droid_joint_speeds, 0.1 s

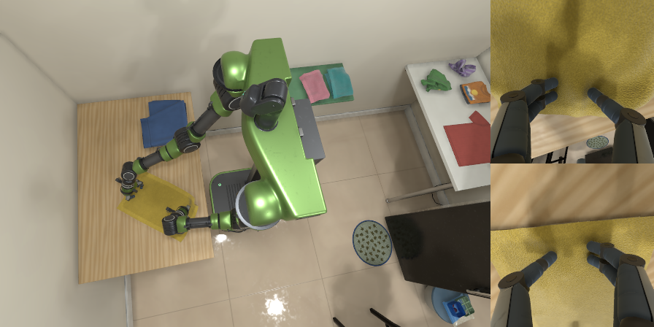R joints -12 29 44 34 -47 121, 640 -55 19, -1 -1 -100, -60 -80 2, 45, tips 0 -32 145, 12 30 146, -12 30 147. L joints -6 -4 88 33 -104 62, 391 134 19, 2 2 -100, -60 -80 -3, 44, tips 0 32 145, 12 -29 147, -12 -30 147. Torso joints 748. Base. Camera 205 300 1524, -13 -27 -95, -98 18 9

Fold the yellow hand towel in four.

[0.00, 0.00, 0.00, 0.00, 0.00, 0.00, 0.71, 0.000, 0.000, 0.000, 0.000, -0.010, 0.000, 0.000, -0.011, 0.000, 0.00, 0.00, 0.00, 0.00, 0.00, 0.00, 0.72, 0.000, 0.000, 0.000, 0.000, 0.012, 0.000, 0.000, 0.012, 0.000, 0.000, 0.000, 0.000, 0.00]
